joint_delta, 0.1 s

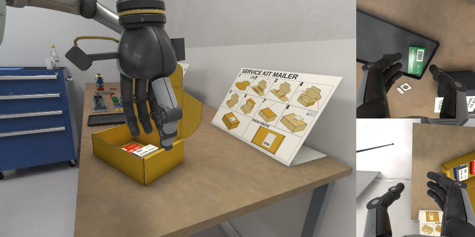R joints 111 79 -111 138 -83 -3 56, 370 -344 198, 11 1 -99, -5 100 0, 49, tips 0 -34 145, 23 32 146, 0 33 147, -23 33 147. L joints 95 38 -124 77 -61 11 -41, 593 320 67, -1 -1 -100, 99 15 -1, 59, tips 0 39 145, 23 -37 146, 0 -37 146, -23 -37 146. Torso joints 785. Base. Camera 264 -607 310, 46 83 -31, 88 -47 3

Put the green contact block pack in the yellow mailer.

R501501500501500500500499t500500500i500499500m500500500r500500500 L471499498483523489490501t500501500m500499500 B500500500
